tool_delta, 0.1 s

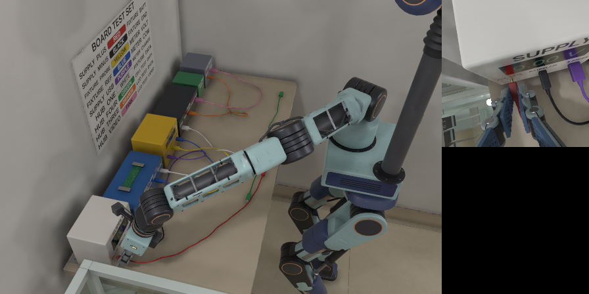R -263 1015 643, -41 91 11, 25 0 97, 11. Base. Camera 1074, 0 68 73, 100 0 0

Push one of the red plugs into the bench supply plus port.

R506500504500500500489 B500500500
